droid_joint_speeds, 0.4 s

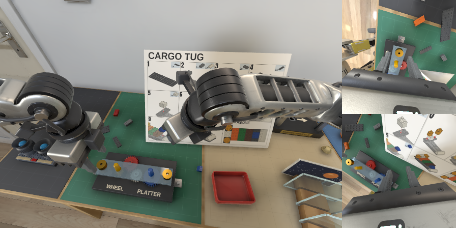R joints 69 34 -76 135 -123 93 64, 352 -49 934, 36 21 -91, 50 -87 -1, 37. L joints 87 52 -96 132 -97 85 157, 318 168 897, 0 0 -100, 97 -23 0, 45. Torso joints 392. Base. Camera 119 -8 1264, 67 -7 -74, -10 -100 0

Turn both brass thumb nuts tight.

[0.00, 0.00, 0.00, 0.00, 0.00, 0.00, 0.00, 0.66, -0.08, -0.01, -0.05, -0.03, -0.11, -0.05, -0.01, 0.59, 0.000, 0.000, 0.000, 0.000]
